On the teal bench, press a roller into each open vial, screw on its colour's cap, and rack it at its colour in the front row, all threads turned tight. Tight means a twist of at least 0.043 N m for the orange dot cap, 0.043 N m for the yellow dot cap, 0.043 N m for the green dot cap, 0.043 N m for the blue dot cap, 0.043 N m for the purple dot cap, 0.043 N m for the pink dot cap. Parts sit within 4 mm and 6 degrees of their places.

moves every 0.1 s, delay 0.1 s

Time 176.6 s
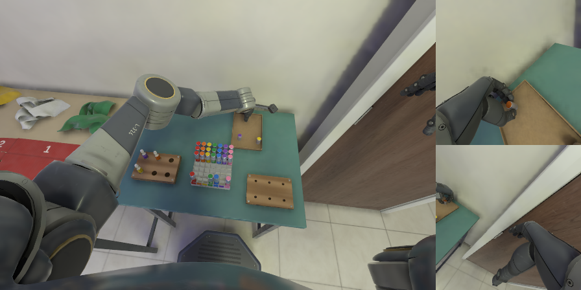C559 R616586326500600500511500599096t515488623i521606624m504606625r487607622l472604602e625580238 L531666386500600500472500404017t515469624i524437625m506438626r490460566l479461560e465578322 E507559

Lt500496500i500505500m500506500
Lt500501500i500505500m500500499
Lt500498500i500501500m500502499
Lt500490497i499503498m500505497r500500499l500500499
L499495499t501482494i498505497m499509496r500500497l500500497
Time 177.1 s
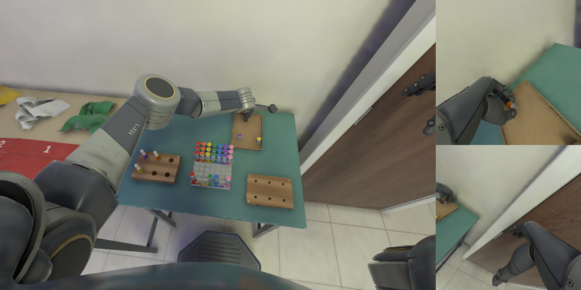C559 R616586326500600500511500599096t515488623i521606624m504606625r487607622l472604602e625580238 L531666386500600500472500404012t515470625i524443626m506442626r490460566l479461560e465578322 E507559

L499487499t501484495m499508497l501500497
L495476497500497500500i499507498r500500497
L489467494500492500500r500500497l501499497
L479461487500482501500t501485495m500508496
L464460478500467501500t501483495i498508497m500509496r500500497e481469506
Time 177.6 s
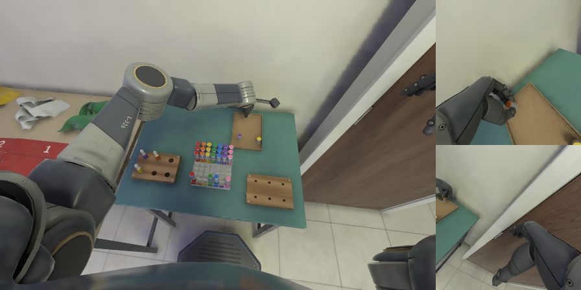C559 R616586326500600500511500599096t515488623i521606624m504606625r487607622l472604602e625580238 L529657385500600500478500403009t515467624i524442625m506443626r490460562l479461556e461570324 E507559

L454464472500456502500t502481493i497509496m500510495r500499497l500500498
L449469471500451502500i497510496l500500498
L448478470499449502500m499510495r500499498
L447490469499448502500r500499498l500499498
L447498468500448503500
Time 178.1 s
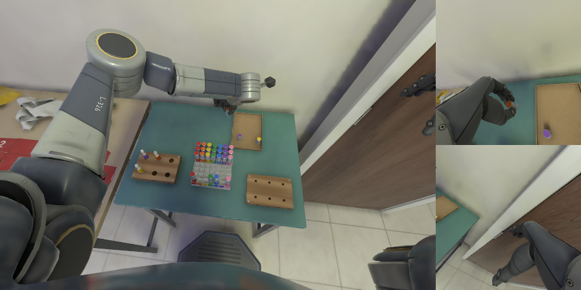C559 R616586326500600500511500599096t515488623i521606624m504606625r487607622l472604602e625580238 L506640372499600500553501415009t516467624i524442625m507443626r490459558l479460553e452557326 E507559

L447500468500448503500
L447500468500448503500t501481493r499499499l500499499
L446501468501447503500e481499500
Re500500502 L446501468501447502500e476490498
Re500500502 L447500468501448502500e470487496
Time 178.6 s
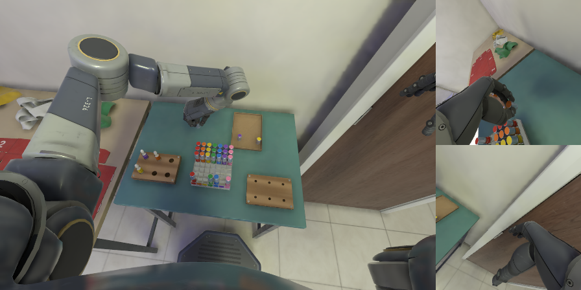C559 R616586326500600500511500599096t515488623i521606624m504606625r487607622l472604602e625580238 L481639357496600499599504486008t516466624i524442625m506444625r490458556l478459551e443559326 E507559

L447500468501448503500e459494492
L447500469502447503500e450501487
L451500471502447503500
L458500475502447502500
L471500482503447502500
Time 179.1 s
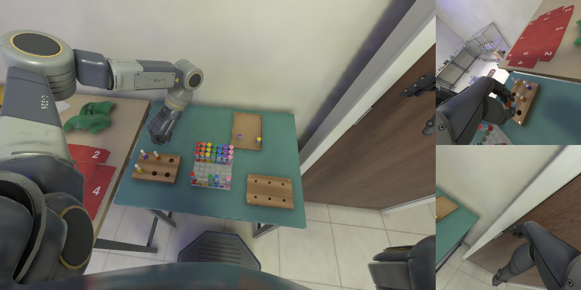C559 R616586326500600500511500599096t515488623i521606624m504606625r487607622l472604602e625580238 L450639339492600498559507580008t515466624i524442625m506444625r490458556l478458551e420556320 E507559

L487501491503448503500
L497501497504449503500
L500500499504449504500
L500499499504449504500
L500499499505449503500e467505468
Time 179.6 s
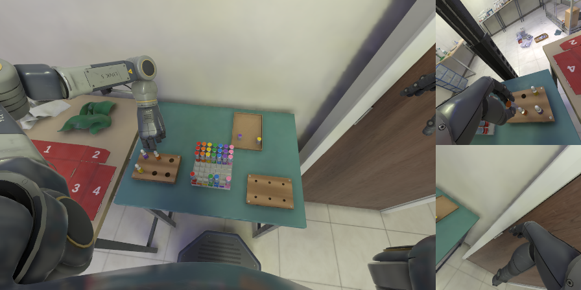C559 R616586326500600500511500599096t515488623i521606624m504606625r487607622l472604602e626580238 L443639334490599495466501594008t515466624i524442625m506444625r490458556l478458551e401558308 E507559

L499500499506449503500
L499500499506449504500
L500499499506448504500
L500499499506448504500
L500502498506452504500
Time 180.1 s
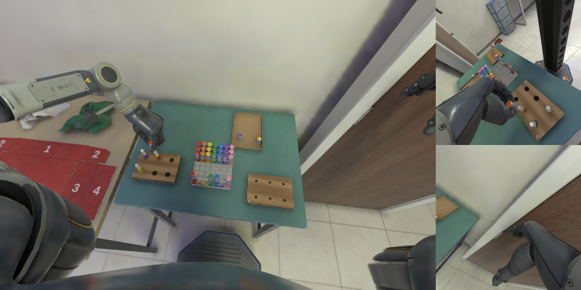C559 R616586326500600500511500599096t515488623i521606624m504606625r487607622l472604602e626580238 L443639334487599494404489525008t515466624i524442625m506444625r490458556l478458551e385556289 E507559

L500506499506458503500
L501508499505470502500
L501509499502485501500
L500507500
hold
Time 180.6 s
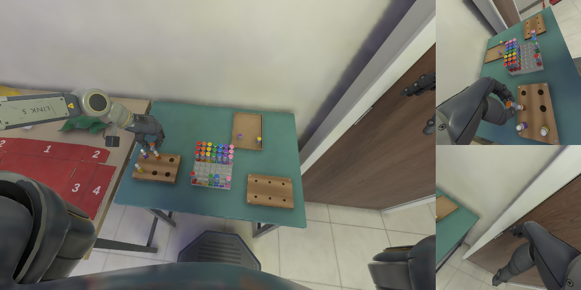C559 R616586326500600500511500599096t515488623i521606624m504606625r487607622l472604602e626580239 L443641334486599494409484462008t515466624i524442625m506444625r490458556l478458551e382546282 E507559

L499500499501500500500
hold
hold
L500504499500498500500
L501509500500496500500e500505503
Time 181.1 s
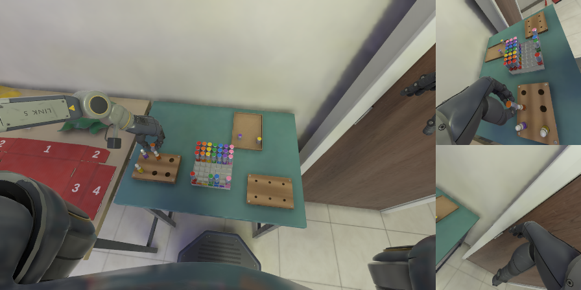C559 R616586326500600500511500599096t515488623i521606624m504606625r487607622l472604602e626580238 L443643334486599494409485460008t515466624i524442625m506444625r490458556l478458551e382546281 E507559

L501510500501495500500
L500509500501495500500
L499507499501495500500
L500506499501495500500
L499505499t500481493m500509496r500499500
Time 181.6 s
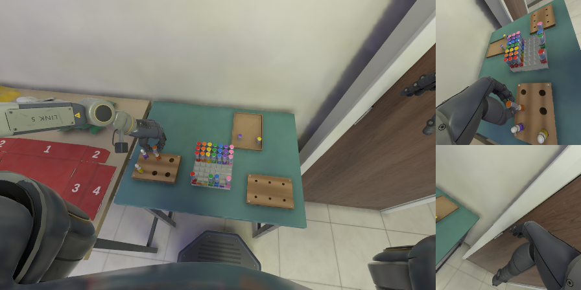C559 R616586326500600500511500599096t515488623i521606624m504606625r487607622l472604602e626580238 L443647334486599493413485453008t515466624i524442625m506444625r490458556l478458551e383547283 E507559

L499503499
L497502498501500498500
L496502497502500495500
L496502497503500493500
L497502498504500493500
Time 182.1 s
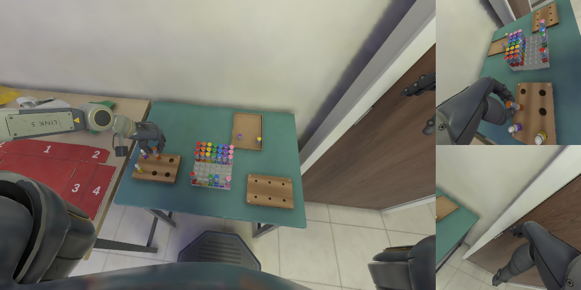C559 R616586326500600500511500599096t515488623i521606624m504606625r487607622l472604602e626580238 L442650334490599495414488450009t514466624i524442625m507443626r490457556l478458551e381550280 E507559

L497503498503500494500
L498503499502500495500
L499502499501500497500
hold
hold
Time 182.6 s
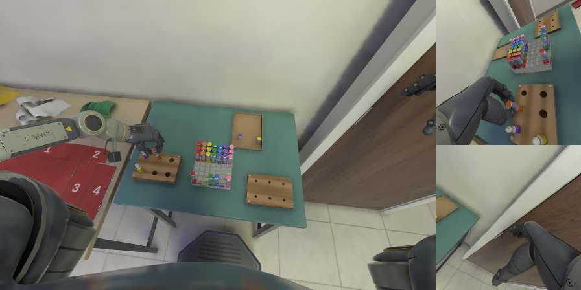C559 R616586326500600500511500599096t515488623i521606624m504606625r487607622l472604602e626580239 L442651334500600500413500450009t514466624i524443625m507443626r490457556l478458551e377560271 E507559

L499502499500522500500
L499502499500544500500
L500503499500554500500
L500503499499556500500t502481493
L500502499499557501500
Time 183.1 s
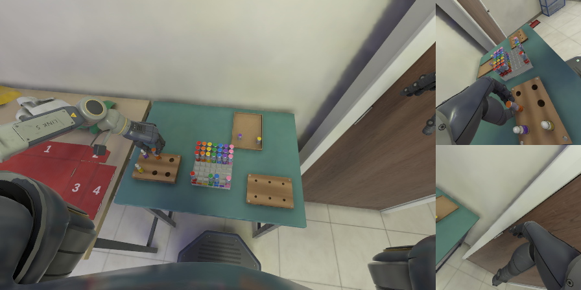C559 R616586326500600500511500599096t515488623i521606624m504606625r487607622l472604602e626580239 L442651334500600501400500499009t514466624i524443625m507443626r490457556l478458551e380569277 E507559

L499502499500557501500
L499502499500556501500
L499502499500556501500
L499503499500557501500
L499503499500557501500
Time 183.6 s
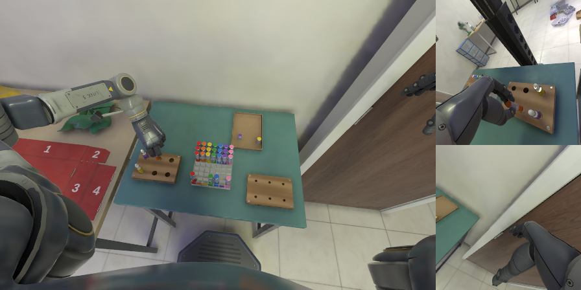C559 R616586326500600500511500599096t515488623i521606624m504606625r487607622l472604602e626580238 L442651334501600500440500580009t515467624i524443625m507443625r490457556l478458551e394568301 E507559

L499502500500557501500
L499502500500557501500
L500503500500556501500
L500503500500556501500
L499503500501557500500
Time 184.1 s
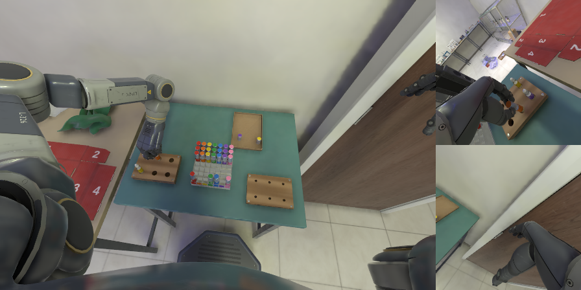C559 R616586326500600500511500599096t515488623i521606624m504606625r487607622l472604602e625580238 L442651333500600500540500592009t515467624i524443625m507443625r490457556l478458551e408563314 E507559

L499503500501557500500
L500503500501557500500
L500503500500557500500e503483501
L500503500500556500500e494488496
L500503500500556500500e480498488
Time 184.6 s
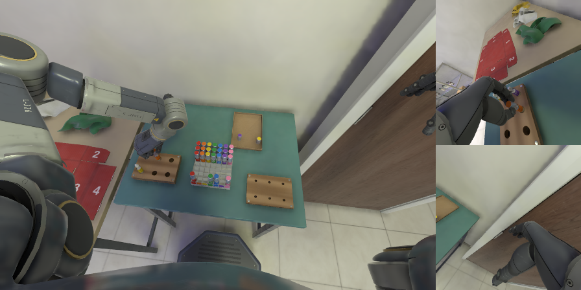C559 R616586326500600500511500599096t515488623i521606624m504606625r487607622l472604602e625580239 L441652334500600500600500501009t515467624i523443625m507443625r490457556l478458551e412553317 E507559

L500503500500557499500e473495482
L500503499500554499500t502484495i499507498m499508497e474489480
L501502498501536499500t501494498i500503499m500503499
L501500498t500501500i500499500m500499500
L501499499500500500500t500502500i499498500m500498500
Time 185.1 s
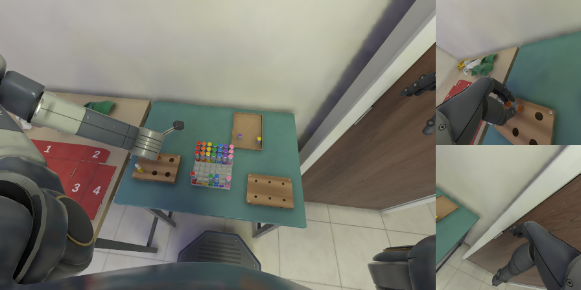C559 R616586326500600500511500599096t515488623i521606624m504606625r487607622l472604602e626580239 L442651334500600500561500421009t515467624i524443625m506443625r490457556l478458551e402548309 E507559

L500499500500493500500t499503500i500497500m500497500e502506502
L500499500500474500500t500503500i500496500m500496500
L499499499501454500500t500504500i500495500m500492500r500501504l500501501
L500500499501444500500t500501500m500494500l500502505
L500500499500441500500i500497500m500497500r500503504l500501504
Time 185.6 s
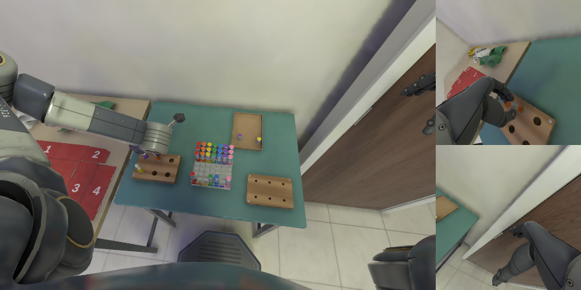C559 R616586326500600500511500599096t515488623i521606624m504606625r487607622l472604602e626580238 L442651334500600500585500448019t515472624i524438625m507438625r490458557l478459551e404554311 E507559

L500499499499441500500r500501505l501501506e507528504
L500499499500442500500r500501505
L499500498500442500500r500500504l501501504e504514501
L499500498500442500500l500500502
L499500500500442500500r500500501
